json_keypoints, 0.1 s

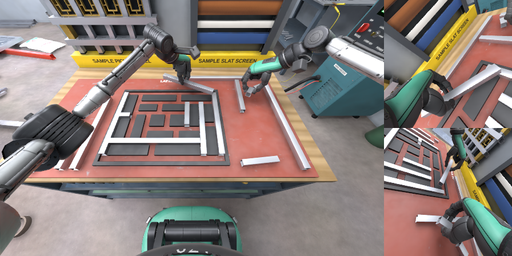R 615 -241 78, 0 -1 -100, 53 85 -1, 15, tips 15 32 124, 24 63 125, 7 62 125, -10 41 57, -22 42 52. L 679 34 77, 0 0 -100, -91 40 0, 16, tips 15 -31 124, 23 -62 125, 6 -62 125, -10 -42 56, -22 -42 51. Base. Head 0 41. Camera 194 0 427, 56 0 -83, 0 -100 0
{"right": {"points": [614.6, -240.3, 198.4, 605.2, -256.3, 78.6, 623.9, -226.2, 78.3], "thumb": [15.5, 32.0, 123.9], "index": [23.7, 62.8, 125.2], "middle": [6.5, 62.2, 125.2], "ring": [-10.3, 41.4, 56.5], "little": [-21.9, 41.7, 51.5]}, "left": {"points": [679.0, 34.3, 196.9, 662.8, 41.4, 76.9, 695.4, 27.0, 77.0], "thumb": [14.6, -31.2, 123.8], "index": [23.3, -61.7, 125.4], "middle": [6.2, -61.9, 124.8], "ring": [-9.8, -41.9, 56.0], "little": [-22.0, -41.9, 50.6]}, "base": [0.0, 0.0, 0.000], "head": [-0.001, 0.718]}

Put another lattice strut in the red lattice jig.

{"right": {"points": [591.9, -211.1, 199.0, 585.0, -218.6, 79.0, 598.7, -203.2, 79.0], "thumb": [16.9, 43.9, 120.1], "index": [22.8, 56.9, 123.5], "middle": [6.0, 56.8, 123.0], "ring": [-10.4, 42.4, 56.0], "little": [-21.8, 41.6, 50.6]}, "left": {"points": [661.6, 64.9, 196.5, 652.7, 70.7, 76.5, 669.9, 59.2, 76.5], "thumb": [15.3, -42.2, 120.7], "index": [22.5, -56.4, 122.9], "middle": [5.7, -57.3, 123.3], "ring": [-9.9, -42.1, 55.8], "little": [-21.3, -41.2, 50.8]}, "base": [0.0, 0.1, 0.000], "head": [0.000, 0.717]}
